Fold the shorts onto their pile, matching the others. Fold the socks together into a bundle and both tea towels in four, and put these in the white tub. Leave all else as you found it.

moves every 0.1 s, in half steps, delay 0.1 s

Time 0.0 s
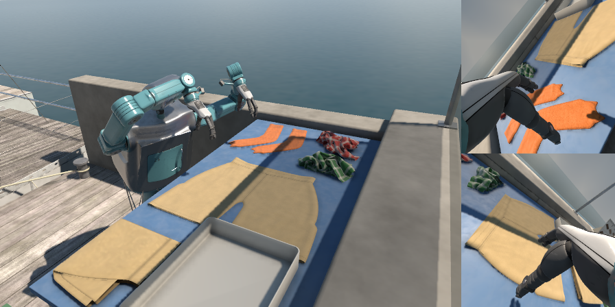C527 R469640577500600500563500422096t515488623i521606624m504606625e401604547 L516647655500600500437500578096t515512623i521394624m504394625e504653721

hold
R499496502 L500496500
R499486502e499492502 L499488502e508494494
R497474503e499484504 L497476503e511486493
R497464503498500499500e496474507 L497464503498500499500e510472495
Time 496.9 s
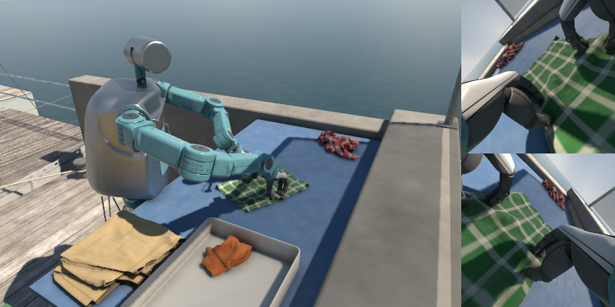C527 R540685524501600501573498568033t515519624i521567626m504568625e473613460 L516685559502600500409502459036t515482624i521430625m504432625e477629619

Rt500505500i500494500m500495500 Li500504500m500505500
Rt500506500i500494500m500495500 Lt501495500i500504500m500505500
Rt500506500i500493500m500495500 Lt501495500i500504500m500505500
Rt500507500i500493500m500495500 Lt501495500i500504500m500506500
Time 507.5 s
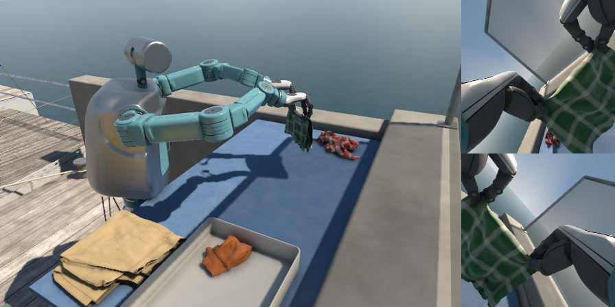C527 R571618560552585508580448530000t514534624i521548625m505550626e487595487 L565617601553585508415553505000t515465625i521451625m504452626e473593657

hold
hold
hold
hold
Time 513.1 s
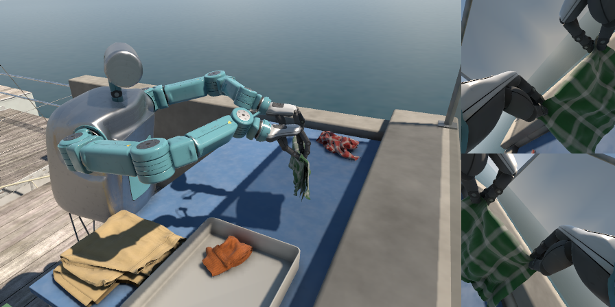C527 R551618477552585494585448508000t514534624i521548625m505550626e450595430 L556617519553585493420553528000t515465625i521451625m504452626e483593597

B499497496
B499497496
B499496496
B499496496
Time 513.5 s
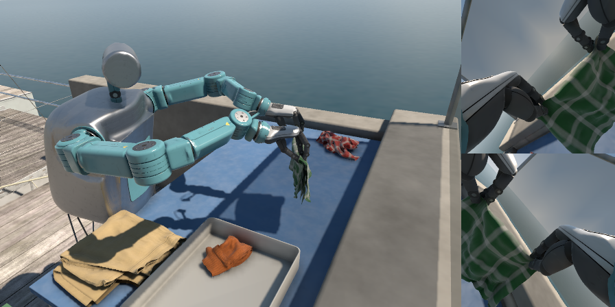C527 R550618474552585494585448507000t514534624i521548625m505550626e449595428 L556617515553585493420553528000t515465625i521451625m504452626e483593595

B499496495
B499496495
B499495495
B498495495
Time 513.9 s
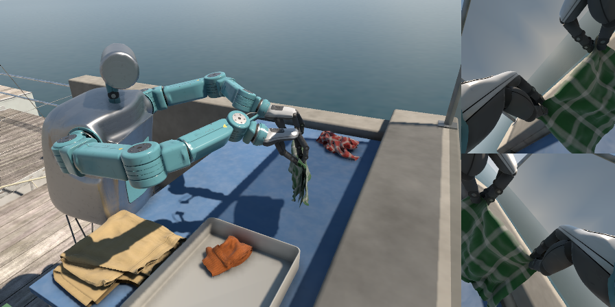C527 R548618469552585493585448505000t514534624i521548625m505550626e446595424 L555617510553585492420553530000t515465625i521451625m504452626e483593591

B498495494
B499495494
B499495494
B498495495
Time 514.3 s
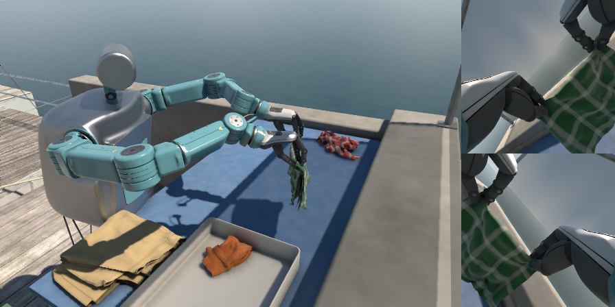C527 R546618464552585492585448504000t514534624i521548625m505550626e444595422 L553617506553585491421553531000t515465625i521451625m504452626e483593588

B498495495
B499495494
B499495494
B498495494
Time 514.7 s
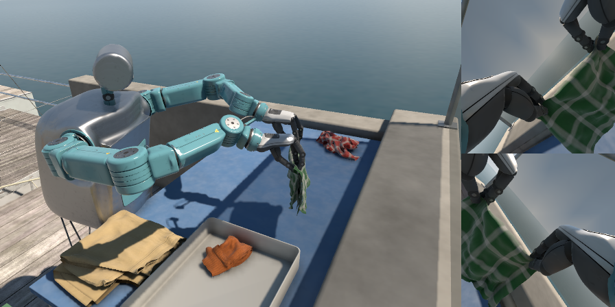C527 R544618459552585491585448502000t514534624i521548625m505550626e440595418 L552617500552585490421553533000t515465625i521451625m504452626e483593583

B498495494
B499495494
B499495495
B499495495
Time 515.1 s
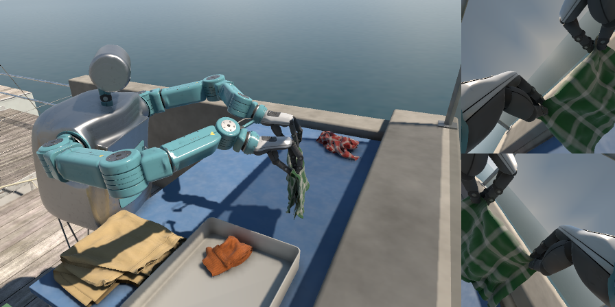C527 R542618454552585490585448501000t514534624i521548625m505550626e437595415 L550617495552585489422553534000t515465625i521451625m504452626e483593580

B498495495
B498496495
B499496495
B499496495
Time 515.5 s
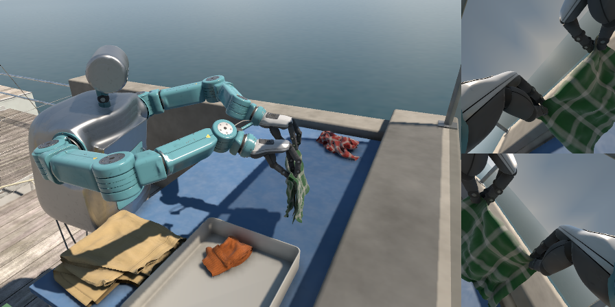C527 R539618450552585489585448500000t514534624i521548625m505550626e434595412 L548617491552585488423553535000t515465625i521451625m504452626e482593576

B499496496
B499496496
B499497496
B499497497
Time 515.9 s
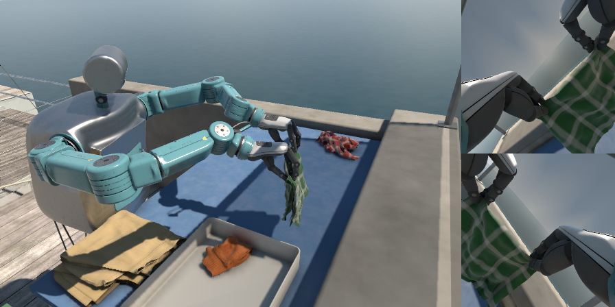C527 R537618446551585488585448498000t514534624i521548625m505550626e432595410 L547617487552585488423553536000t515465625i521451625m504452626e482593572

B499497497
B499497497
B500498497
B500499498
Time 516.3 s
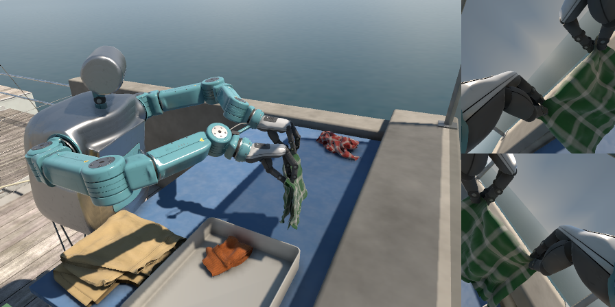C527 R536618443551585488585448498000t514534624i521548625m505550626e430595408 L546617484552585487423553537000t515465625i521451625m504452626e482593571

B500499499
hold
B500499499
hold
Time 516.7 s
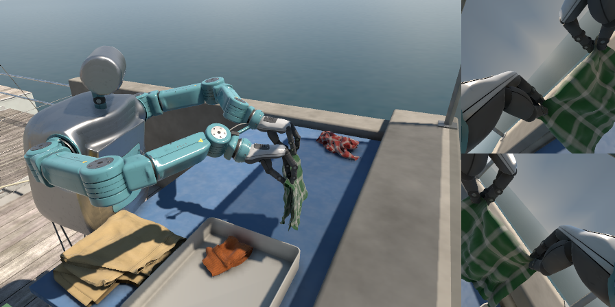C527 R536618443551585488585448497000t514534624i521548625m505550626e430595408 L546617483552585487423553537000t515465625i521451625m504452626e482593570

B499497496
B496487485
B491473470
B486459455
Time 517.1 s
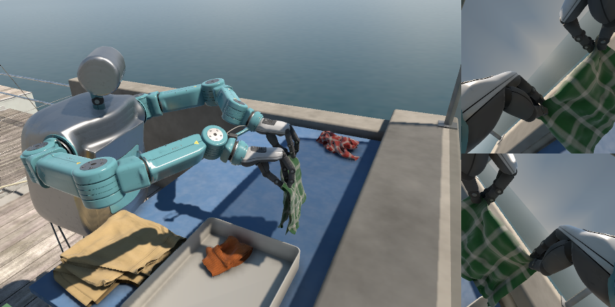C527 R529618431550585485585448494000t513534624i521548625m505550626e421595400 L541618471551585484425553540000t515465625i521451625m504452626e481593560

B483451445
B482448441
B483450443
B486456450
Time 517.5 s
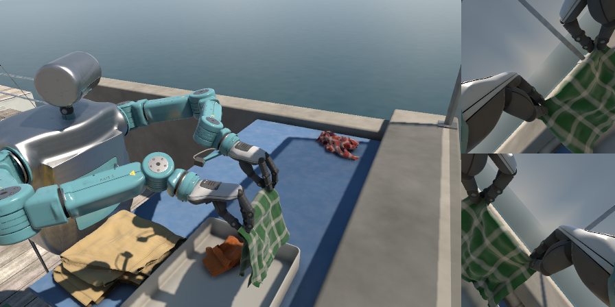C527 R496618385547585477583448479000t513534624i521548625m505550626e385595374 L515617423548585476433552553000t515465625i521451625m504452626e472593521

B490467462
B494482479
hold
hold
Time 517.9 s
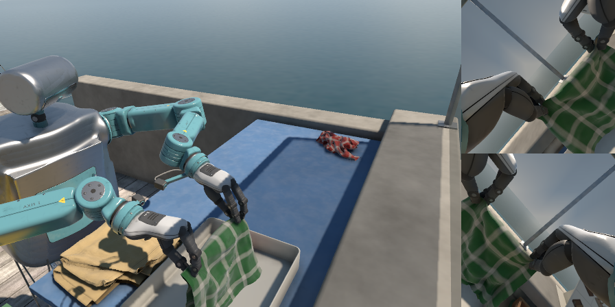C527 R479618367546585474581448472000t513534624i521548625m505550626e368595365 L501617403546585473438553558000t515465625i521451625m504452626e466593505

hold
hold
hold
hold
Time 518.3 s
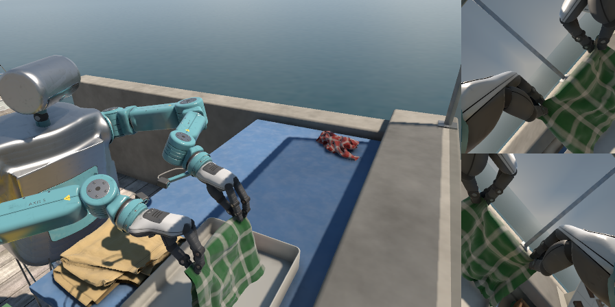C527 R481618368546585474581448473000t513534624i521548625m505550626e369595366 L502617404546585473437553558000t515465625i521451625m504452626e466593506

hold
hold
hold
hold
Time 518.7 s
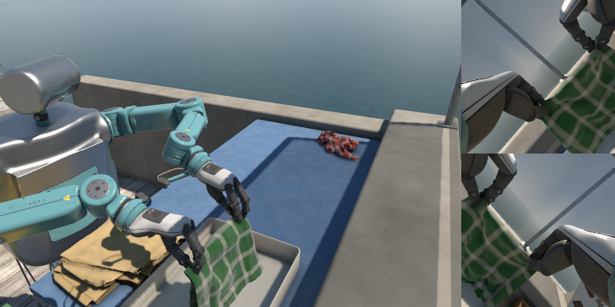C527 R481618368545585474581448473000t513534624i521548625m505550626e369595366 L502617404546585473437553558000t515465625i521451625m504452626e466593506

hold
hold
hold
hold
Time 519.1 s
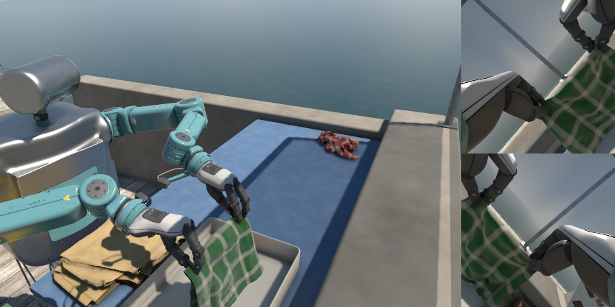C527 R481618368545585474581448473000t513534624i521548625m505550626e369595366 L502617404546585473437553558000t515465625i521451625m504452626e466593506

hold
hold
hold
hold
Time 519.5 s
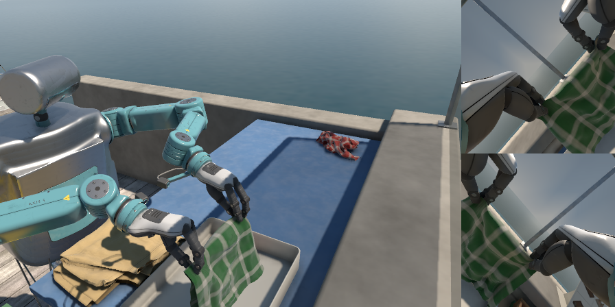C527 R481618368545585474581448473000t513534624i521548625m505550626e369595366 L502617404546585473437553558000t515465625i521451625m504452626e466593506

R502502499 L502502499
R507504496 L507504496
R512508493 L511508493
R516510490 L514510489
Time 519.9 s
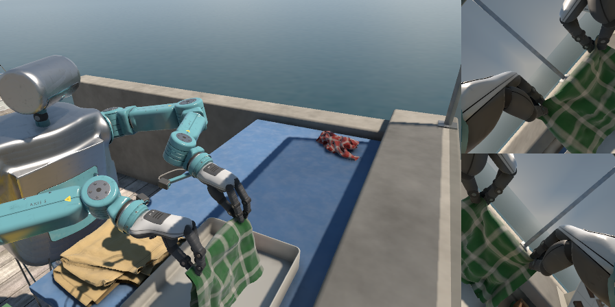C527 R482619367545585474581448473000t513534624i521548625m505550626e370595366 L503618404546585473437553558000t515465625i521451625m504452626e466594505

R516512488499500498500 L518514489
R519514487 L520516487499498498500
R523520486 L523520486
R525522485499500498500 L523522486
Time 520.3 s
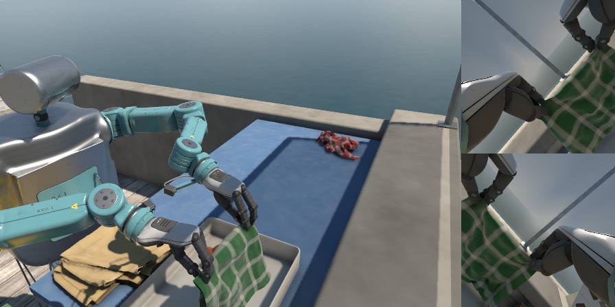C527 R486622365546584473581447473000t513534624i521548625m505550626e373598368 L507622401547584473437553557000t515465625i521451625m504452626e465596502

R524524484 L522526488499500498500
R521526485499500498500 L520526487
R518526489 L518528489
R514528489499500498500 L516526490498498499500
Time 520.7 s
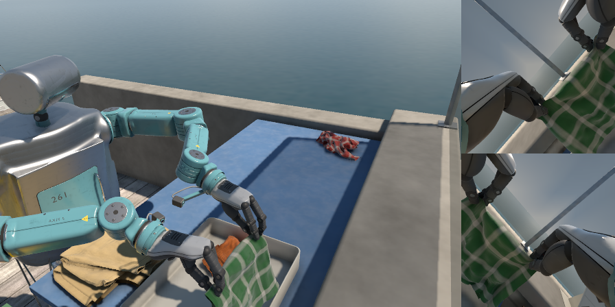C527 R490627362547584473580446473000t513534624i521548625m505550626e375601370 L511626398548583472438554557000t515465625i521451625m504452626e465599499

R511528493 L512528493
R509530492 L508530494e498512493
R510532495 L507532496e498512493
R507536496 L507536496e498516493
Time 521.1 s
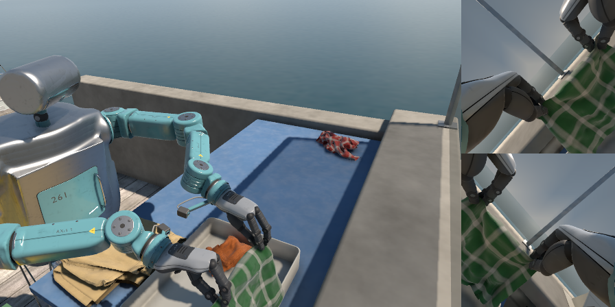C527 R493633360548583472579445474000t513534624i521548625m505550626e377605371 L514633397548583472438555556000t515465625i521451625m504452626e464603497

R505536497499500502500 L507538496
R503536497 L505536497502500501500
R502534499501500502500e505510506 L502534499
R500530500e503506503 L499530502501500502500
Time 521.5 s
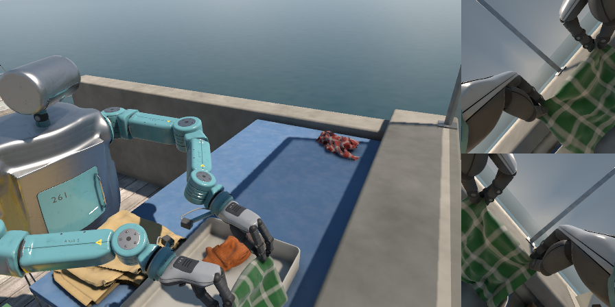C527 R494641360547584472580446474000t513534624i521548625m505550626e379609373 L515641396548584473437554556000t515465625i521451625m504452626e464607495

R493524504501500502500e497508497 L493524504
R485522508e488510490 L485522508501500502500
R478518512501500502500 L477520514501500502500
R472518517503500503500 L472518517503500505500
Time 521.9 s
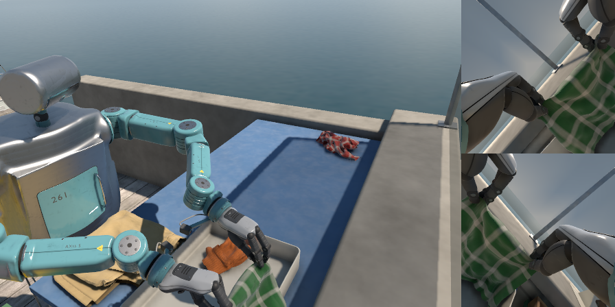C527 R491646361546585473581448473000t513534624i521548625m505550626e377611371 L512646398546585473436552556000t515465625i521451625m504452626e464609497

R469518520503500503500 L470518518
R467518519503500505500 L467518519503500503500
R470518518 L470518518503500503500
R472518517501500502500 L472518517503500505500
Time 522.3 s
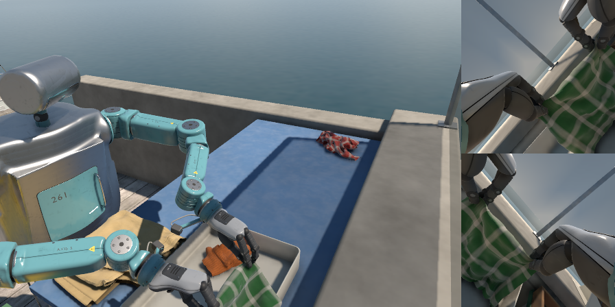C527 R485650365544586475582450472000t513534624i521548625m505550626e373612368 L506650401544586475435550557000t515465625i521451625m504452626e465611500

R475522513503500505500 L475520515
R477522514503500505500 L477522514503500505500e503500511
R477522514503500505500 L477522514
R475522513503500505500 L477520514503500505500
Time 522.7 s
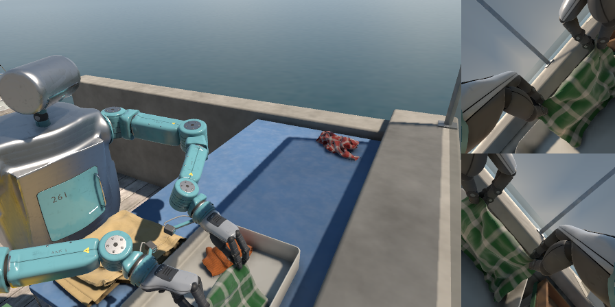C527 R479655369541588476584453471000t513534624i521548625m505550626e369615365 L500655405541588476433547558000t515465625i521451625m504452626e466612503

R475522513503500505500 L477522514503500505500
R477522514503500505500 L477522514503500505500
R477522514503500505500e490500493 L477522514503500505500
R478522512503500505500 L478522512503500505500
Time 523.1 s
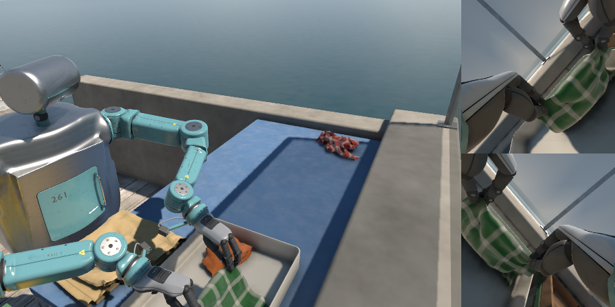C527 R475659371538590478585456471000t513534624i521548625m505550626e367616364 L496659408538590477432544559000t515465625i521451625m504452626e467613505

R478522512503500505500 L478524512505500506500
R477522514503500505500 L477522514
R477522514503500505500 L477522514503500503500
R477522514503500505500 L477522514503500505500e500502506
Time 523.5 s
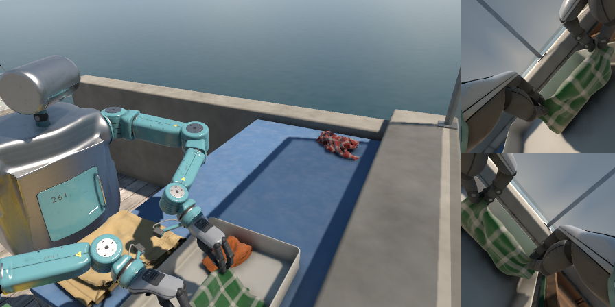C527 R469664374535591479586460470000t513534625i521548625m505550626e365617363 L491664410536591479431541560000t515465625i521451625m504452626e467616507

R478524512505500506500 L478524512503500505500
R478524512505500506500 L478522512503500505500
R477524514503500505500 L477524514505500506500
R477522514503500505500 L477522514505502506500
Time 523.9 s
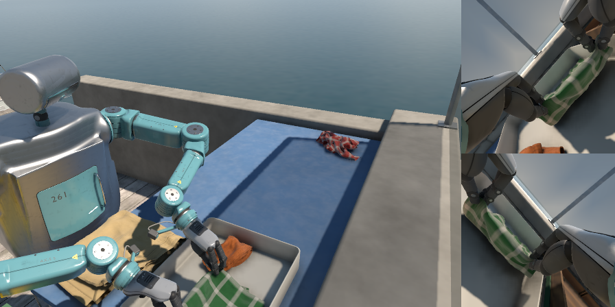C527 R464669377532593482588464469000t513534625i521548625m505550626e363619362 L486669413532593481429537560000t515465625i521451625m504452626e467617508

R477522514503500505500 L477522514503500505500
R478524512503500505500 L478522512503500505500
R480524513503500505500 L480524513503500505500
R480522513505500506500 L479524515503500505500
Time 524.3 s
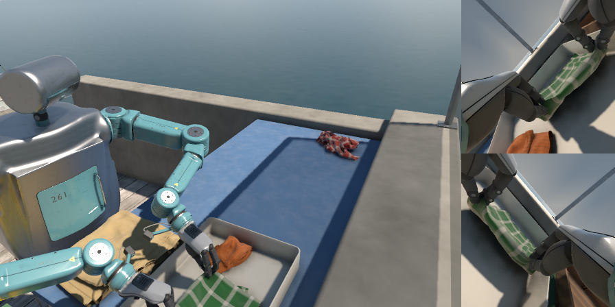C527 R460674380529594483589467468000t513534625i521548625m505550626e360621361 L481673416529594483428533561000t515465625i521451625m504452626e467619509

R477522514505498506500e493502496 L479524515503500505500e501504502
R478524512502500507500e495500496 L478524512505500506500
R480522511502500507500 L480522511505500506500
R484520510505500506500 L483518509502500507500
